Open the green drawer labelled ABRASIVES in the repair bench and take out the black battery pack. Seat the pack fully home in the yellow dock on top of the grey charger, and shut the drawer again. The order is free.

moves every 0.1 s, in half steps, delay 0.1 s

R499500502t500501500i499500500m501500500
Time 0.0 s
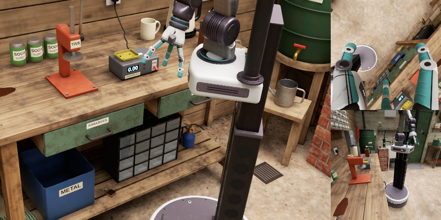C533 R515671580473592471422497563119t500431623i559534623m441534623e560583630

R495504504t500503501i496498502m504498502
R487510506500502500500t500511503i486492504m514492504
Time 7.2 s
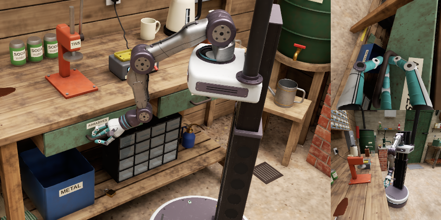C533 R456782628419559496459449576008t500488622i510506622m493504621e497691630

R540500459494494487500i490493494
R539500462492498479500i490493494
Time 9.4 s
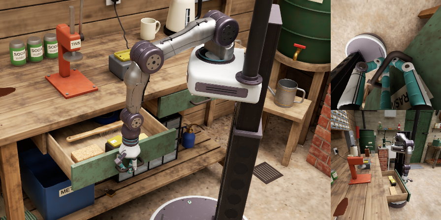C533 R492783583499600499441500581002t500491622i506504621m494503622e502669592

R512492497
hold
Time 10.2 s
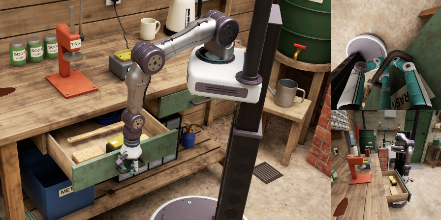C533 R493783583499600500441500580009t500488622i510506622m491505622e503669591

R509480504t500493501i509505500m491505500
R506466500i506504500m494503500
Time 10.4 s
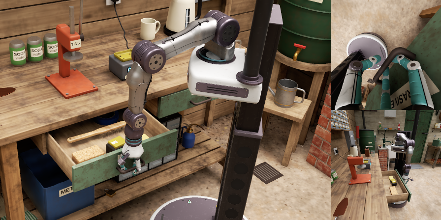C533 R494782583499600500441500580027t500480623i517510623m482510623e503668590

R507450496499496498500t500494500i508504499m493504499
R510434491501488498500t500495500i506503500
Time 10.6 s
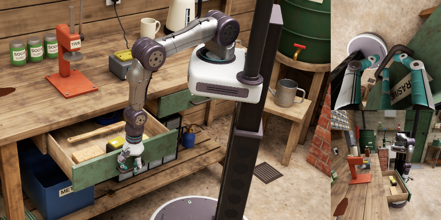C533 R495778583500600500440500580033t500479623i521512623m478513623e503666590

R512426490501478498500t500493500
R514432490501470498500i501501500m499501500
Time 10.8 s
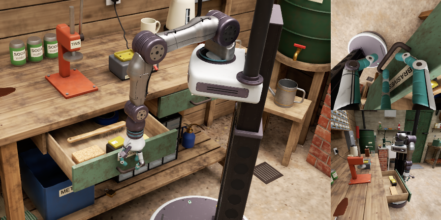C533 R496771582500600500436500577042t500474623i525514623m475515623e503659589

R514446492501464498500t500494500i503501500m498501500
R511454495501460498500
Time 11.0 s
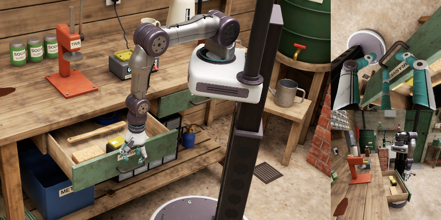C533 R497765581501600501428500569045t500471623i526515623m474515623e504652588

R505458503501460498500t500494500i505503500m495503500
R497460518501462498500t500495500
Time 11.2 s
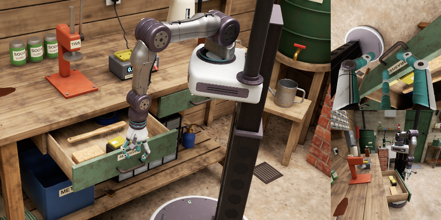C533 R498760580501600501419500559050t500468623i528516623m473516623e505648587

R485466534499464498500t500494500i505503500m495503500
R471474558499470498500t500494500i506503500m494504500
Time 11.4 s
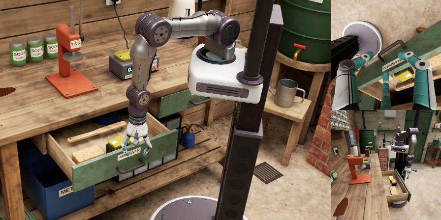C533 R497756582502600502412501547056t500465623i530517623m470517623e505644588

R458484579498476501500t500495500i505503500
R447494592498482501500t500493500i507504500m493504500
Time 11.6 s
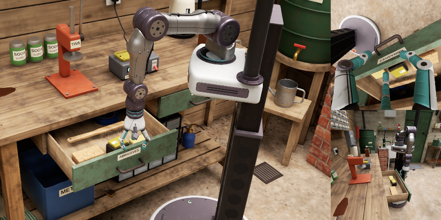C533 R494754588502600502408501538064t500461623i533519623m467519623e502641592

R446500595498484501500i505503500
R450502587499486502500t500492500i507504500m493504500
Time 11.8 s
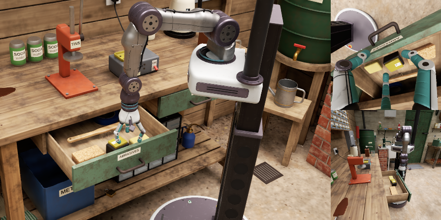C533 R488754598502600501405501533072t500457623i537521623m463521623e498640600

R457502575499490502500
R468504555499492502500
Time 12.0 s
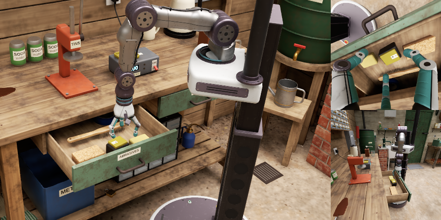C533 R483754606501600500404501528080t500453623i540523623m460523623e494641609

R480502539i502501500
R492500521
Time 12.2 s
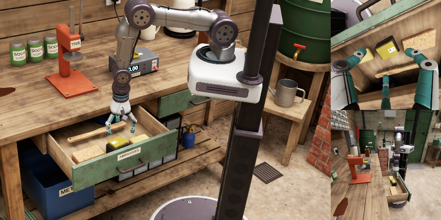C533 R480755611500600500403500526084t500451623i542524623m458524623e492642614

hold
hold
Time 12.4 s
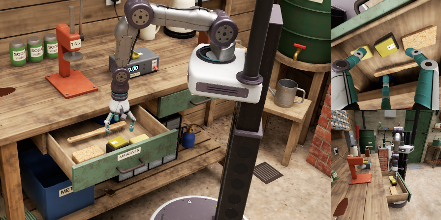C533 R479755613500600500403500525085t500451623i543525623m458524623e492642616

hold
R499520498t500498500i502501500m498501500
R498542499
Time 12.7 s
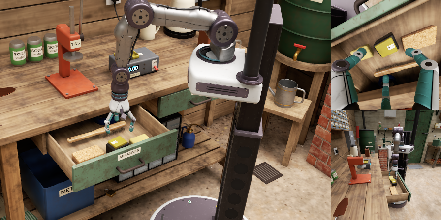C533 R479755613500600500403500526085t500451623i543525623m458524623e492642617

R498562499t500498500m498501500
R499568498499502502500
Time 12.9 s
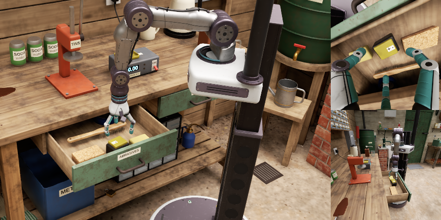C533 R478759612500600500403500526087t500449623i544525623m457525623e491646616

R501568498
R502560499t500507500i495497500m505497500
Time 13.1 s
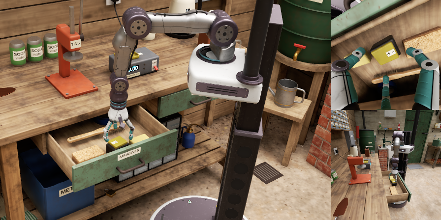C533 R478766612500600500403500526089t500449623i544526623m456525623e491653616

R501546502500500500500
R501534502t500505500m505497500
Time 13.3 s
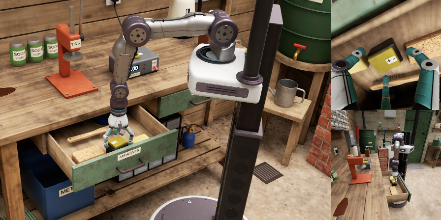C533 R478772612500600500404500526087t500450623i544525623m457525623e491659616

R502520501i497498500
hold
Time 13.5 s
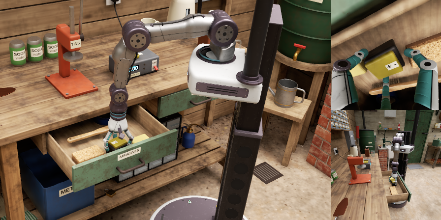C533 R478776612500600500404500526078t500455623i540523623m460523623e491663616

Rt500501500
Ri494497500m506496500
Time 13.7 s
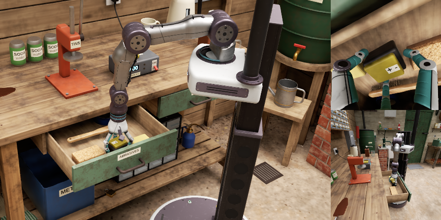C533 R478777612500600500404500526076t500455623i539522623m461522623e491664616

Rt500511499i483490497m518490497
Rt500504500i496497500m505497500
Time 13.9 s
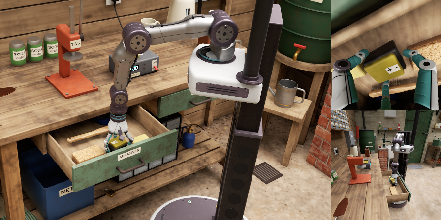C533 R478777612500600500404500526074t500455623i537522623m462522623e491664616

Rt500505500i501501500m498501500
Rt500508499i492495499m509495499
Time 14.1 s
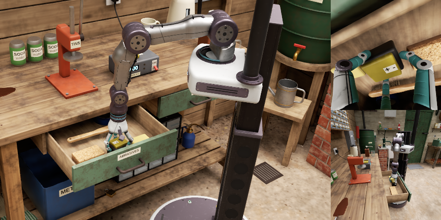C533 R478777612500600500404500526062t500460623i531518623m468518622e491664616

Rt500520496i477486493m524486493
Rt500528491i466480484m535480484
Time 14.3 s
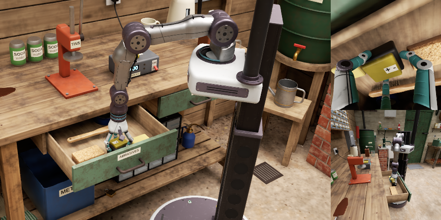C533 R478777612500600500404500526061t500461623i531518623m468518623e491664616

Rt500529490i467481483m534480483
hold
Rt500528491i469482484
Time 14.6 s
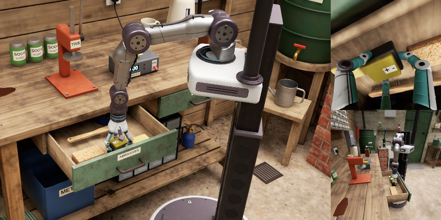C533 R478777612500600500404500526057t500463623i529517622m469518623e491664616

hold
Rm534480483
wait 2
R501482502
R501464502
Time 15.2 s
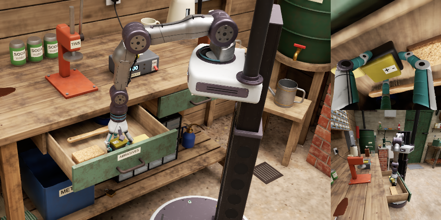C533 R478777612500600500404500526057t500463623i529517622m469518623e491664616

R501438502
R502416501
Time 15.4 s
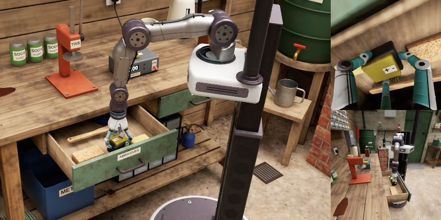C533 R478773612500600500404500526057t500463623i529517622m469518623e491661616

R502398501
R502392506500504500500m533479483
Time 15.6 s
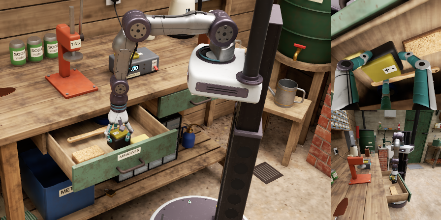C533 R478764612500600500404500526057t500463623i529517622m469518623e491653616

R501396525500522500500m533479483
R503406547500542500500m533479483
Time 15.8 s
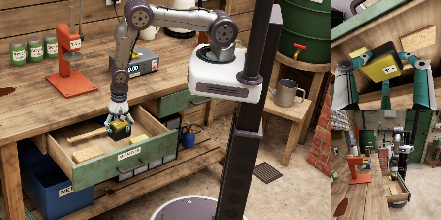C533 R478753613499600500404499528057t500463623i529517622m469518623e492643616

R502422566500556500500m533479483
R503436574499564498500m533479483
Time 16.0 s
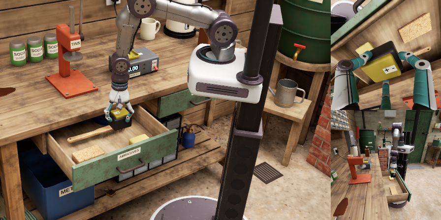C533 R478744618499600500410499544057t500463623i529517622m469518623e493634620

R504446578499568498500m533479483
R505448576500570500500m533479483
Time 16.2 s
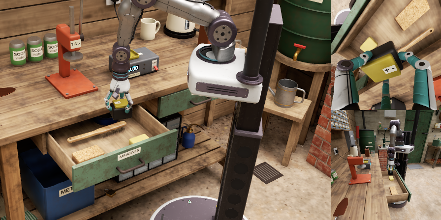C533 R478738625500600500423500563057t500463623i529517622m469518623e495628626

R505450576500570500500m533479483
R503450576500568500500m533478483
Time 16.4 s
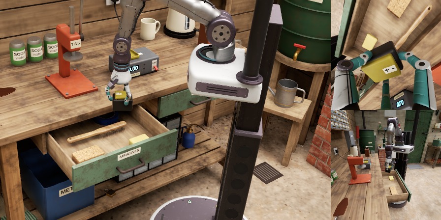C533 R478734633500600500440500580057t500463623i529517622m469518623e497623632

R504450578500568500500m533478483
R503448576500568500500m533478483
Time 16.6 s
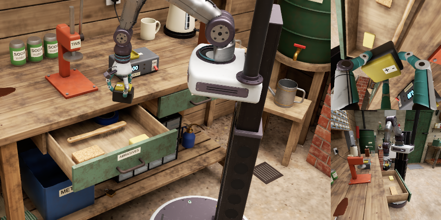C533 R478729641500600500461500592057t500463623i529517622m469518623e499619638

R505450576500568500500m533478483
R504450578500568500500m533478482
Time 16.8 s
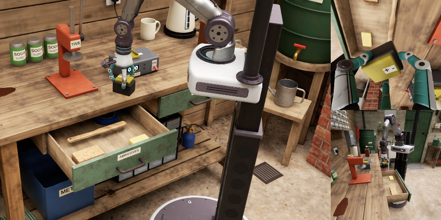C533 R478724648500600500484500599057t500463623i529517622m469518623e502616643

R504452578500568500500m533478482
R504454578500568500500m533478482
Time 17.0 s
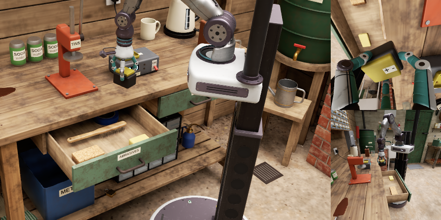C533 R478719656500600500508500600057t500463623i529517622m469518623e505613648

R504456578500568500500m533478482
R504460580500568500500t500527491m532478482
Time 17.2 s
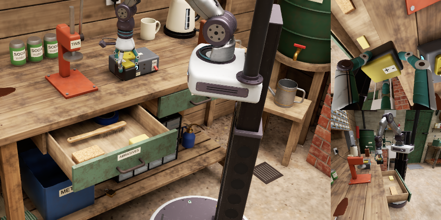C533 R478715664500600500532500595057t500463623i529517622m469518623e508611652

R504466580500570500500m532478482
R504472578500570500500m532477482
